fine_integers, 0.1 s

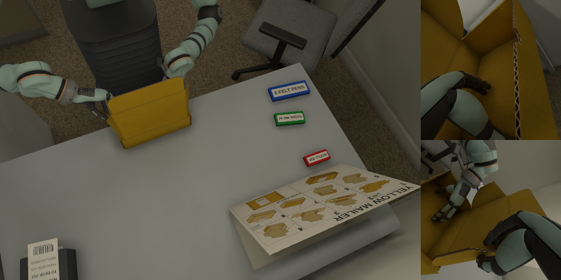R 516 -111 991, 41 15 -90, 9 97 21, 20, tips 12 24 103, 17 49 102, 4 64 104. L 465 45 813, 2 -1 -100, -60 80 -3, 81, tips 13 7 103, 18 -90 104, 3 -89 106. Base. Camera 958 -44 1760, -32 20 -93, 39 92 6
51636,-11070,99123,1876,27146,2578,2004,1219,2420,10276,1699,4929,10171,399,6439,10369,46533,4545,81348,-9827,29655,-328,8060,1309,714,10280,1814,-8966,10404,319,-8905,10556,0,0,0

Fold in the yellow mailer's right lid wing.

51206,-10268,99031,3312,27072,2301,1230,1339,2264,10171,1754,5603,10347,349,6233,10434,46478,4574,80259,-9850,29869,231,8060,1371,636,10294,1808,-8967,10423,407,-9079,10671,2,2,2
